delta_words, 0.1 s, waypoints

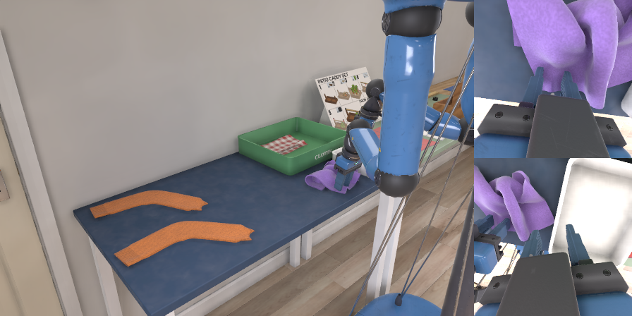R 439 543 1270, -16 98 8, 49 0 87, 42. L 352 639 1156, -13 98 16, 78 0 63, 32. Base. Camera 1477, -2 41 91, 100 4 0

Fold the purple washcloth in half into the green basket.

R left 1 tipaway 0 L right 4 down 3 away 3 tipaway 0 close 10 B500500500
